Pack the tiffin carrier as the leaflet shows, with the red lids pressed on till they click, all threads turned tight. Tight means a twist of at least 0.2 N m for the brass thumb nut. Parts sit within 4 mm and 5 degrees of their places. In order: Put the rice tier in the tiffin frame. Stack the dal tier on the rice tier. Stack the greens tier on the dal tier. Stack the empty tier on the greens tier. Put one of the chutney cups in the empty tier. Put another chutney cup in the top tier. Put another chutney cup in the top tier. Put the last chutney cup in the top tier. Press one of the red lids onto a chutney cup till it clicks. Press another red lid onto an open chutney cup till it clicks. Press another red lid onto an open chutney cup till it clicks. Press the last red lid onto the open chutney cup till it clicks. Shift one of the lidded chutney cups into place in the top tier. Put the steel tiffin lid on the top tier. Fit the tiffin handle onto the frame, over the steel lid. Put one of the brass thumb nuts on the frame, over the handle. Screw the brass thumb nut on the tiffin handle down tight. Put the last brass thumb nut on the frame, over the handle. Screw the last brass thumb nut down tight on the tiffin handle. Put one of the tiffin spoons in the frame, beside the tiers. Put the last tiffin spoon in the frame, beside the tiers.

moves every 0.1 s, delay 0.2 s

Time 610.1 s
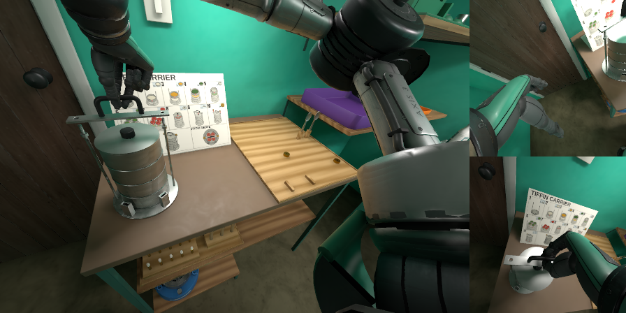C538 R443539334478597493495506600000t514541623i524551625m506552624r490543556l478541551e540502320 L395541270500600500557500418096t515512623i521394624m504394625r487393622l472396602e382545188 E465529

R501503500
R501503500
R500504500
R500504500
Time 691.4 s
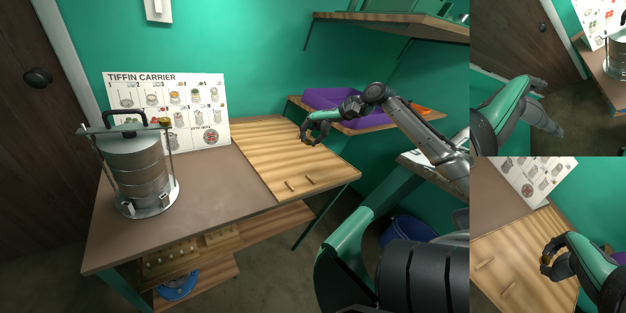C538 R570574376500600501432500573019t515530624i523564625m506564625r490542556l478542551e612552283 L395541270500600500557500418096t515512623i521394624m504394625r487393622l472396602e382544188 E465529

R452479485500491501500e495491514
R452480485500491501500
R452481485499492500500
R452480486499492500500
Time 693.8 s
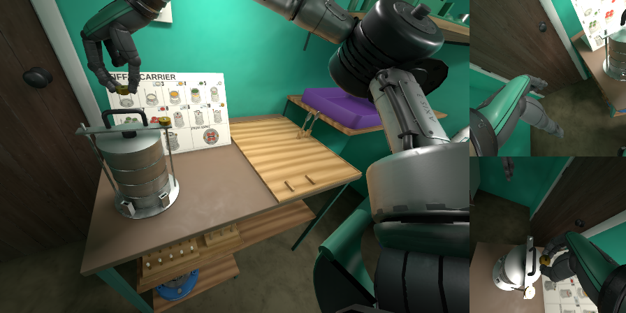C538 R443531337500600499400500507019t515530624i523564625m506564625r490542556l478542551e549504321 L395541270500600500557500418096t515512623i521394624m504394625r487393622l472396602e382544188 E465529

R463515489500494501500e466504496
R479521494500495500500
R492520498500497500500
R499510500
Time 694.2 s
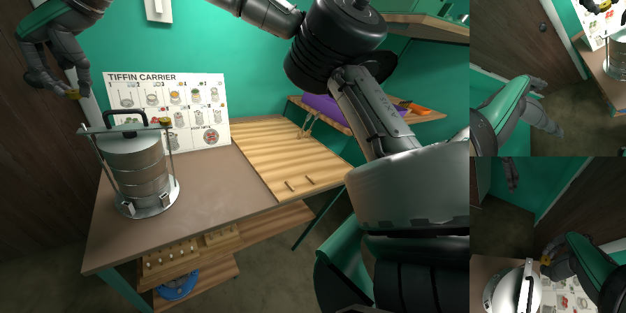C538 R425535332500600500400500497019t514529624i523564625m506564625r490543556l478542551e530504320 L395541270500600500557500418096t515512623i521394624m504394625r487393622l472396602e382544188 E465529

R501503500
hold
hold
R500500500
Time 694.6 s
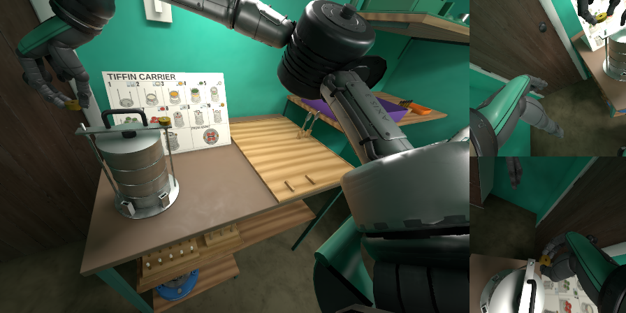C538 R423539331500600500400500495019t514529624i523564625m506564625r490543556l478542551e528507320 L395541270500600500557500418096t515512623i521394624m504394625r487393622l472396602e382544188 E465529

hold
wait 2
R504503494
R508507489
R507510491
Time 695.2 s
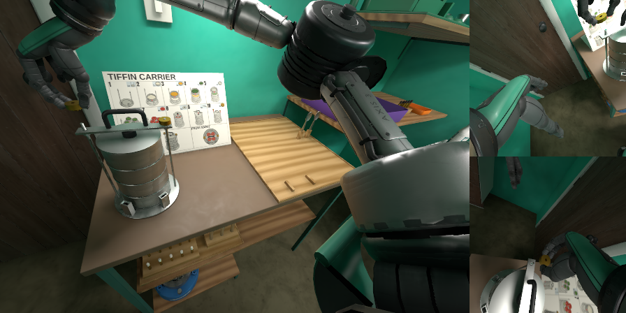C538 R423539331500600500400500495019t514529624i523564625m506564625r490543556l478542551e529507321 L395541270500600500557500418096t515512623i521394624m504394625r487393622l472396602e382544188 E465529

R503510496
R500509499
R500507500
R500506500
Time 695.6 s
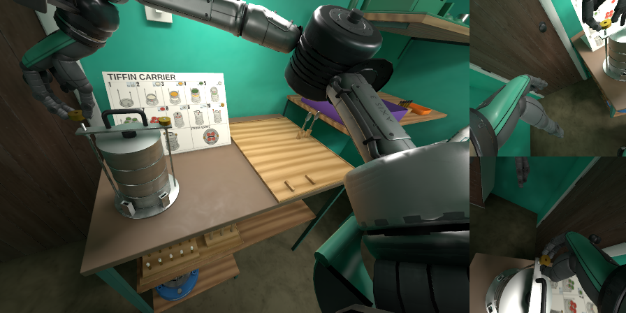C538 R425544328500600500400500495019t514529624i523564625m506564625r490543556l478542551e532508322 L395541270500600500557500418096t515512623i521394624m504394625r487393622l472396602e382544188 E465529

R500505500
R500504499e503498499
R500504499
R500503500
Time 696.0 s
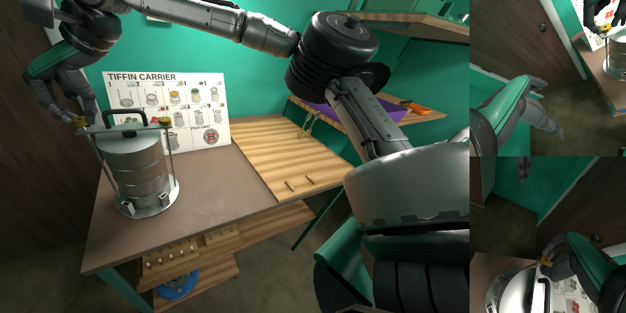C538 R425547328500600500400500495019t514529624i523564625m506564625r490543556l478542551e532509322 L395541270500600500557500418096t515512623i521394624m504394625r487393622l472396602e382544188 E465529

R501503500
R500501500
R500501500
Rt502513497
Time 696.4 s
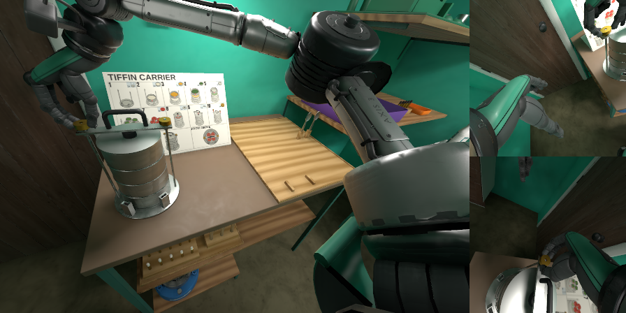C538 R425548328500600500400500495019t514529624i523563625m506563625r490543556l478542551e532509322 L395541270500600500557500418096t515512623i521394624m504394625r487393622l472396602e382544188 E465529

hold
R500501500500501500500t502515495m500493497
R501500500500506500500t502517495i499493498m500492497
R501500499500514500500
R501500499500529500500t502517495i499492498
R501500498500544499500e499464480
R501500498500552499500
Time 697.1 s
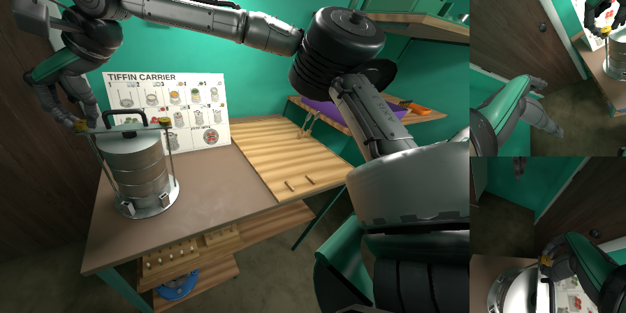C538 R426548328500600500401500511019t514530624i523563625m506563625r490543556l478542551e534504320 L395541270500600500557500418096t515512623i521394624m504394625r487393622l472396602e382544188 E465529

R501500498500554499500e477463467
R501501499501555499500e467475469
R500501499501556498500e460496480
R500500499501556498500
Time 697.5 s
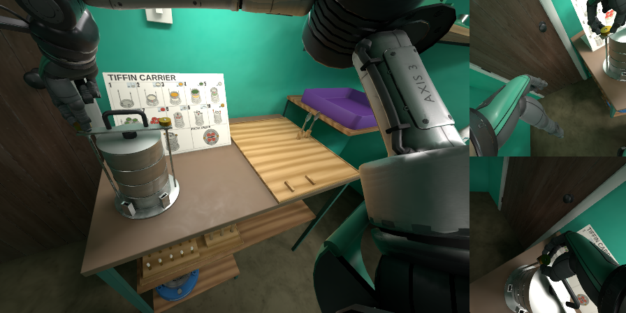C538 R425548328500600499427500569019t514531624i524564625m506564625r490543556l478542551e529492311 L395542271500600500557500418096t515512623i521394624m504394625r487393622l472396602e382544188 E465529

R500501500500555499500
R500500499500555499500e450520481
R499500499500553499500e451535488
R500501499500535499500
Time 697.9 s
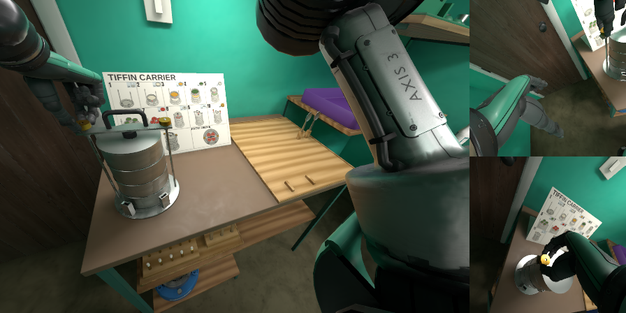C538 R425548328499600500501500600019t515530624i524564625m506563625r490543556l478542551e511492302 L395542271500600500557500418096t515512623i521394624m504394625r487393622l472396602e382544188 E465529

R501501499500513499500
hold
hold
R501501499499494500500t502513496i499493498m499493497e506503509
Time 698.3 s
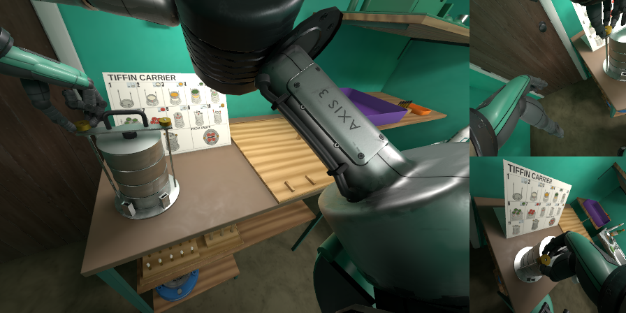C538 R425548327500600500550500586019t515530624i524564625m506564625r490543556l478542551e498501298 L395542271500600500557500418096t515512623i521394624m504394625r487393622l472396602e382544188 E465529

R501501499499486500500t501505499i500497499m500497499
R501501500499469500500t500499500i500501500m500501500
R501500500500453501500t499499500
R501500499500445501500t499498500i500502500m500503500
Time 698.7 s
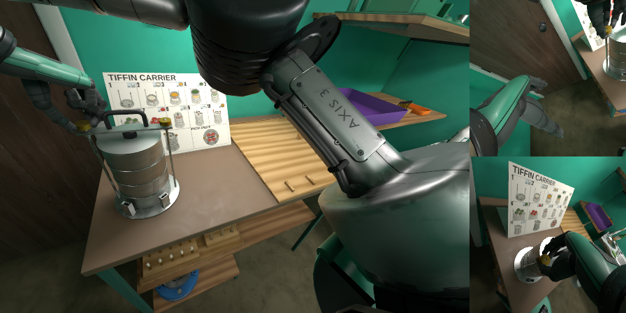C538 R425548327500600500538500593019t516529624i524564625m506563625r490543556l478542551e503501303 L395542271500600500557500418096t515512623i521394624m504394625r487393622l472396602e382544188 E465529

R501499499499444501500t499498500i500502500m500503500
R500499499499445501500t499497500i500502500m500504500e545510527
R500499500499445501500
R501499500499445501500r500499502l500499501
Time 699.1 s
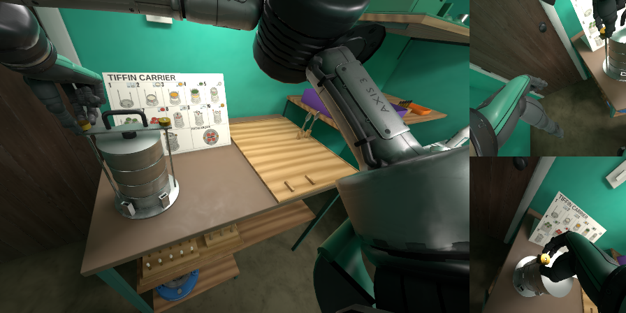C538 R425548327501600500470500595024t515528624i524567626m506566625r490543556l478542551e518500313 L395541271500600500557500418096t515512623i521394624m504394625r487393622l472396602e382544188 E465529

R501499501499445501500e523527518
R501499501499446502500
R500498501499450502500l501500501
R499499501500467502500r500500502l501500502
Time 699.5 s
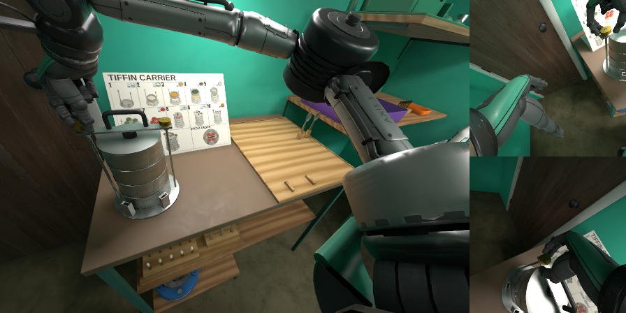C538 R426548327501600500410501543028t515525624i524568626m506569625r490542557l478541552e532509322 L395541270500600500557500418096t515512623i521394624m504394625r487393622l472396602e382544188 E465529

R499500500500487501500
Rl501498502
Rr500500502l501498503
Rt500502500i499497500m500498500r500498506l500499506
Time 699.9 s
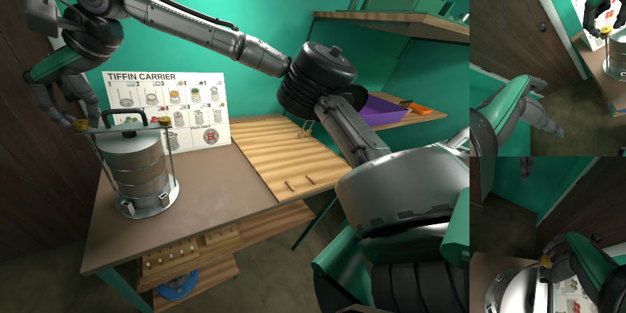C538 R426548328500600500400500495028t515525624i524569626m506569625r490542559l478541553e532518325 L395541270500600500557500418096t515512623i521394624m504394625r487393622l472396602e382544188 E465529

Rt500505500i499494500m500496500r500498506l500500505
R500500500500502500500i500494500m500496500
R500500499500506500500t500504500m500498500
R501500500500512499500t500499500e504490498
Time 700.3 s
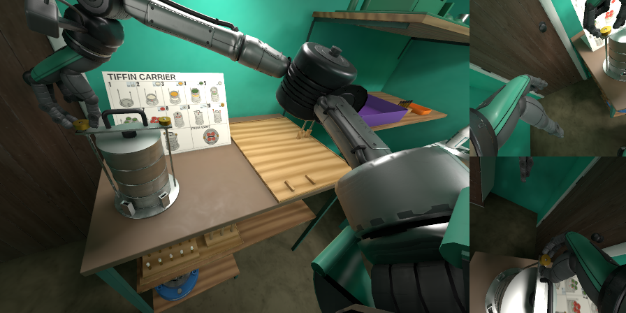C538 R426548328500600500400500495025t515527624i524566626m506568625r490540565l479539559e532518325 L395541270500600500557500418096t515512623i521394624m504394625r487393622l472396602e382544188 E465529

R501500499500527499500t501506499i499496499m500497499r500500499l500500499
R501500499500542499500t502513496i498492497m500493497r500500497l501500497
R501501499500551500500t502518494i498490496m500491496e491470486
R500501500500554500500t502516495i498489497r500500497
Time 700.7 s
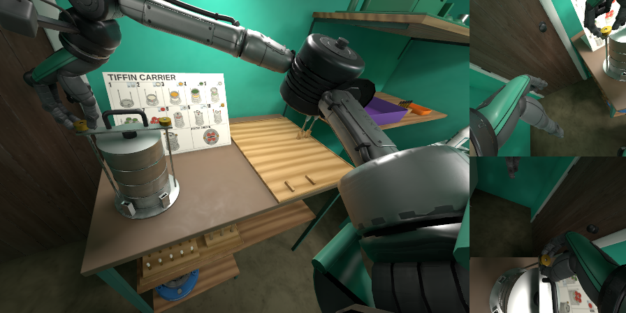C538 R426548328500600500401500517021t514529624i524564626m506567625r490540566l479539560e533514324 L395541271500600500557500418096t515512623i521394624m504394625r487393622l472396602e382544188 E465529

R500500500500555499500t502515495m500491497r500500497l501500497
R500500500500556499500e461480475
R500501500501556499500r500500497
R501501500501555499500t501515495r500500497l500500498
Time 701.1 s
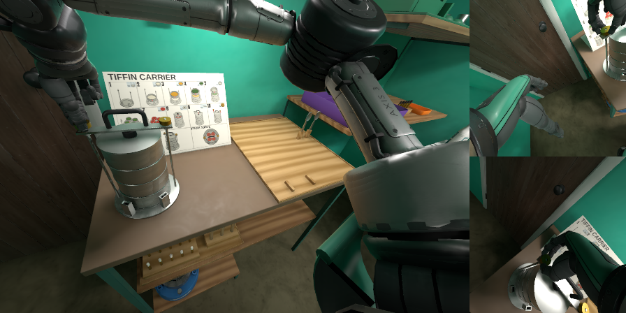C538 R425548327500600499450501587018t515532624i525563626m506566625r490540562l479539556e522500315 L395541270500600500557500418096t515512623i521394624m504394625r487393622l472396602e382544188 E465529

R501500500500555499500e450504470
R500500500500553499500e450518473
R501500499500536499500r500501498l500501498
R502501499500515499500e485512494
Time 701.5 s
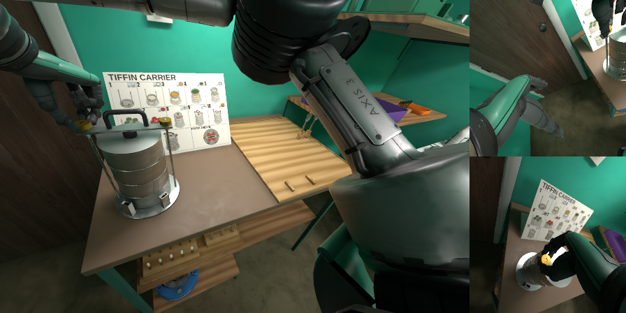C538 R425548328499600500529500596018t515531624i524563626m506565625r490540559l479539553e501503303 L395542271500600500557500418096t515512623i521394624m504394625r487393622l472396602e382544188 E465529

hold
hold
R501499500500500500500i498491497r499501499l500501499
hold
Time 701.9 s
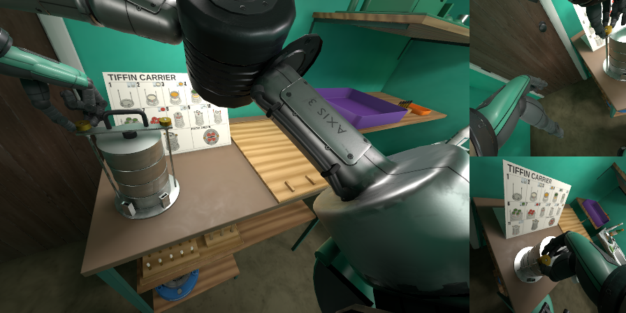C538 R425548328500600501551499586018t515531624i524562626m506565625r490540557l479540552e497506301 L395542271500600500557500418096t515512623i521394624m504394625r487393622l472396602e382544188 E465529

hold
Rr500502499l500501500
R501499500500500500500
hold
hold
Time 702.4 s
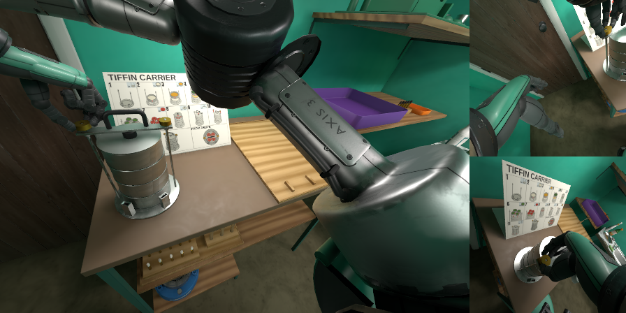C538 R425548328500600501552499586018t515531624i524562626m506565625r490542556l478542551e497506301 L395542271500600500557500418096t515512623i521394624m504394625r487393622l472396602e382544188 E465529

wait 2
R501500499499493500500t500509498i499495499m500496499
R502501499498484500500t500501500i500499500m500499500
R502501499499468501500t500499500i500501500m500501500
R502501499499453501500t499498500i500501500m500502500
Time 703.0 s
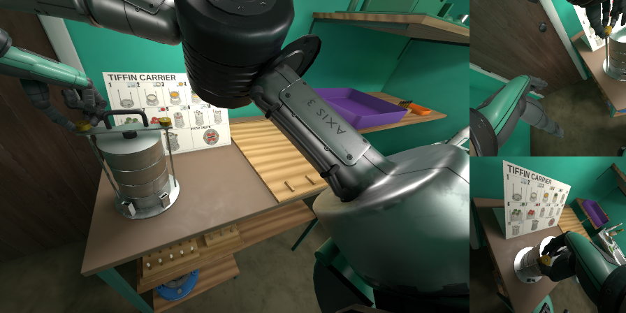C538 R425548328500600501549499587018t515530624i524562626m506565625r490543556l478542551e498506302 L395542271500600500557500418096t515512623i521394624m504394625r487393622l472396602e382544188 E465529

R502500499499446500500t499498500i500502500m500503500e546503533
R501499499500445501500t499498500i500502500m500503500
R500499499500444501500t499498500i499502499m500502500
R500499499499444501500m500500499e540518523
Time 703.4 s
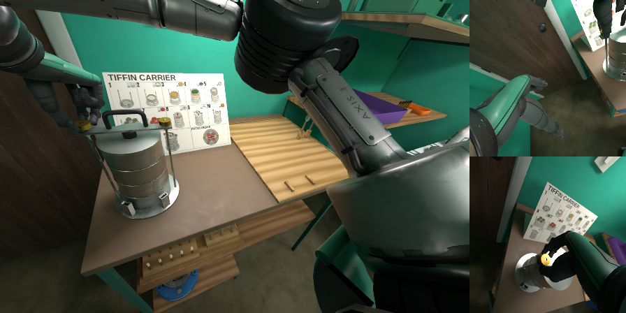C538 R425548328501600500480500598024t515528624i525566626m506567625r490543556l478542551e518505316 L395541270500600500557500418096t515512623i521394624m504394625r487393622l472396602e382544188 E465529

R501499500499445501500t500499500m500499500
R501499501499445502500i500502500r500499502l500499501
R501499501499445502500i500502500r500499504l500499503e513525511
R500499501499449502500r500498502l501498502 Le500500501
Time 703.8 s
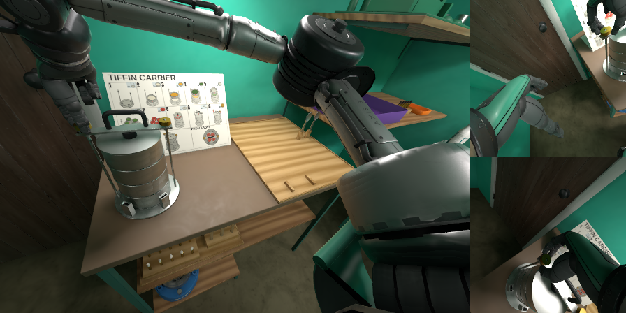C538 R426548327501600500420501560027t515526624i524567625m506568625r490543556l478542551e529512323 L395542271500600500557500418096t515512623i521394624m504394625r487393622l472396602e382544188 E465529

R500498500500467502500r500500502l501500501
Rt500499500m500501500r500500502l500500502
Rr500500502l500500502
Rr500500503
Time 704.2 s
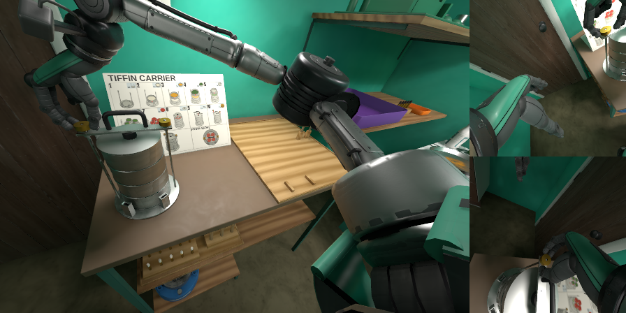C538 R426549328500600500400500497027t515526624i524569625m506568625r490541559l478540553e531521326 L395542271500600500557500418096t515512623i521394624m504394625r487393622l472396602e382545188 E465529

R500500500r500500503l500500502
Rr500500503
Rt500504500i500495500m500495500r500499504l501499504
R501500501500502500500
